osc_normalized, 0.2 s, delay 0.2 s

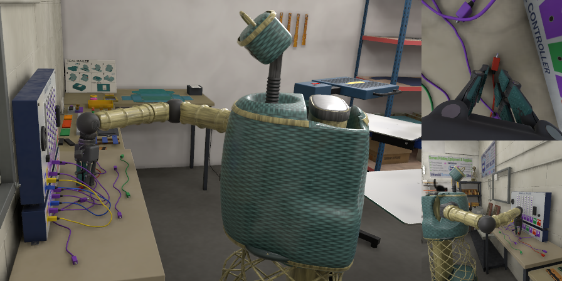R 743 -80 27, 3 11 -99, 96 -27 0, 24. Base. Camera 46 1353 694, 14 -95 -30, -99 -16 5

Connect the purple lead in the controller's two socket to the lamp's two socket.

[0.003, -0.003, 0.171, 0.000, 0.000, 0.000, 0.57, 0.000, 0.000, 0.000]
